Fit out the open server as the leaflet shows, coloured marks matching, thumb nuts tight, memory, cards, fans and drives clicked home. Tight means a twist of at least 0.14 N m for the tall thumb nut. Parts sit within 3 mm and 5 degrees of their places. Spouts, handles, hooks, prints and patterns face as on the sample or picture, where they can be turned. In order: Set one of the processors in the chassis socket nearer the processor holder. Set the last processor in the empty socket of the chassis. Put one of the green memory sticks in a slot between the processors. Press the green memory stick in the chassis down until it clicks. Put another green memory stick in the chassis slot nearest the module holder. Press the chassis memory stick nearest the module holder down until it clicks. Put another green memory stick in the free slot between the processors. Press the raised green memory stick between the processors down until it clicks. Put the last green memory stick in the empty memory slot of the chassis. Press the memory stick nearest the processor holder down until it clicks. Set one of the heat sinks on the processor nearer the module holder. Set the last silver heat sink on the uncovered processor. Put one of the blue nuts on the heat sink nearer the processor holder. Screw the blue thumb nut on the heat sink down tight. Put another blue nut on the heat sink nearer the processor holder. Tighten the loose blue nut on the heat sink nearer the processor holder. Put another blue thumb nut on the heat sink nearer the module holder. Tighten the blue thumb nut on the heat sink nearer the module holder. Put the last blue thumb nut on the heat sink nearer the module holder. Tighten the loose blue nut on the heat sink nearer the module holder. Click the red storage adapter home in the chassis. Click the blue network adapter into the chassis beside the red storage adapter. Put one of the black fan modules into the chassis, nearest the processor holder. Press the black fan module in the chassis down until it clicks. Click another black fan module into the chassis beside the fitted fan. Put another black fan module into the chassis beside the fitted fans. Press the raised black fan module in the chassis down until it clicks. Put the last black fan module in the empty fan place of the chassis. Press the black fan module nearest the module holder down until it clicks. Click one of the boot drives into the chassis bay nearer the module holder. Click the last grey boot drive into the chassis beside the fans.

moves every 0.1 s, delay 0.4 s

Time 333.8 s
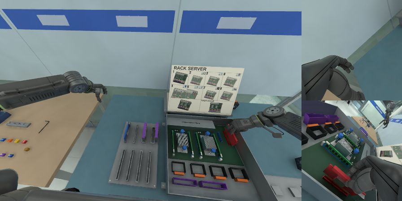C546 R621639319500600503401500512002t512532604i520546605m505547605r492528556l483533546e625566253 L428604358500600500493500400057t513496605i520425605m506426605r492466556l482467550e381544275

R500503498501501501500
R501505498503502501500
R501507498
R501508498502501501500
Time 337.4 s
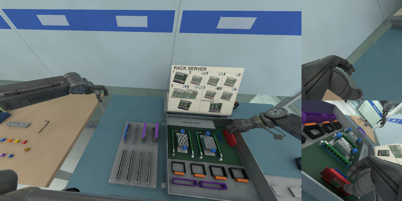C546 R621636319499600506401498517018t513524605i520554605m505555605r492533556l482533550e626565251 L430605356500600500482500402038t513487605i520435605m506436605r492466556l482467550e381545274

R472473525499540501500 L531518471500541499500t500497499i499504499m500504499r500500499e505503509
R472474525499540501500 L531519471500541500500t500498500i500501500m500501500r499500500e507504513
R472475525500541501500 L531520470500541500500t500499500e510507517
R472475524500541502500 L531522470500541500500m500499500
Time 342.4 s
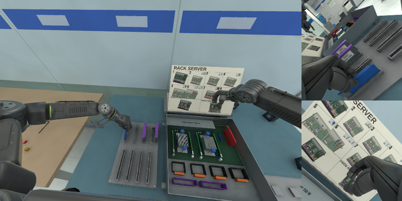C546 R592605346500600500507500600017t513524605i520554605m505555605r491533556l482533550e626556255 L462643327500600500400500508001t513467604i520454606m506453605r492471555l482467545e392561289

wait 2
L499486499
L500472502500499500500
L505458513500497500500
L510453526500494500500e507479510
L515453537500493500500
R500500499 L517457541500492500500
L515464537500492500500
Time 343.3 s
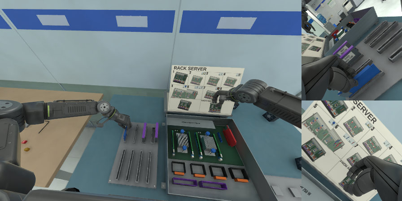C546 R592605345500600500507500600017t513524605i520554605m505555605r491533556l482533550e626556255 L462639327500600500400500508001t513467604i520454606m506453605r492473556l482467545e391559288

L512472529500493500500
L506483516
hold
hold
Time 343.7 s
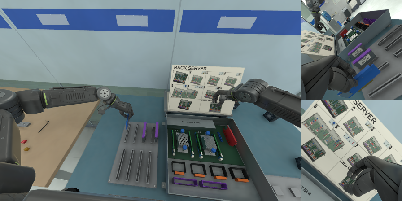C546 R592604346500600500507500600017t513524605i520554605m505555605r491533556l482533550e626556255 L466623338500600500400500501001t513467604i520454606m506453605r492473556l482467545e394552292

L500500499
L500500499
hold
B499495498
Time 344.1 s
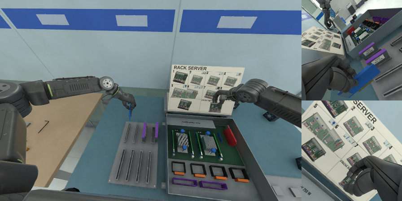C546 R592604345500600500507500600017t513524605i520554605m505555605r491533556l482533550e626555254 L469616345500600500400500495001t513467604i520454606m506453605r492473556l482467545e397549295

B497487495
B494477491
B491469486
B488460482
B486452480
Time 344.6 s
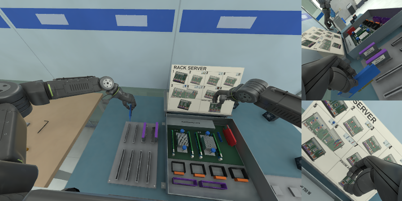C546 R593604345501600500507500600017t513524605i520554605m505555605r491533556l482533550e626555255 L470616345500600500400500495001t513467604i520454606m506453605r492473556l482467545e398549295

B484446478
B483441475
B481437473
B481434472
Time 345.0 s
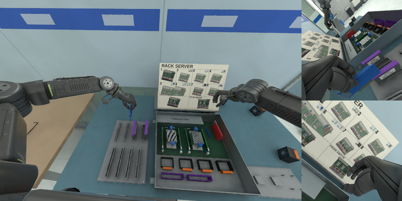C546 R593604345500600500507500600017t513524605i520554605m505555605r491533556l482533550e624555256 L470616345500600500400500495001t513467604i520454606m506453605r492473556l482467545e395549295

B480433471
B480433471
B480434472
B482437473
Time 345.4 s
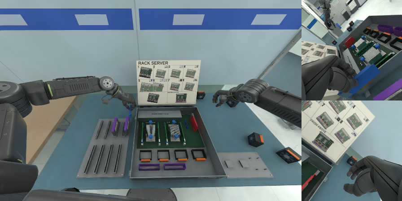C546 R593604345500600500507500600017t513524605i520554605m505555605r491533556l482533550e623555256 L469616345500600500400500495001t513467604i520454606m506453605r492473556l482467545e394549295

B483441475
B484446477
L498500499500500499500 B486453480
B489460483
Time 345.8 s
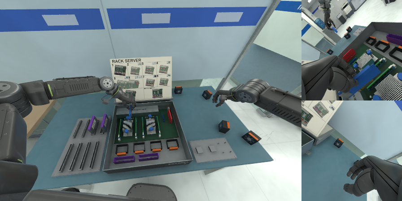C546 R592604345500600500507500600017t513524605i520554605m505555605r491533556l482533550e622555257 L469616345500600500400500495001t513467604i520454606m506453605r492473556l482467545e393549296

L497499499 B491468487
B494477491
B496487494
hold
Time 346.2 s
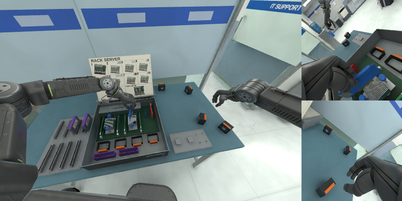C546 R592604345500600500507500600017t513524605i520554605m505555605r491533556l482533550e622556256 L469616346500600500400500495001t513467604i520454606m506453605r492473556l482467545e394550296

hold
hold
hold
hold
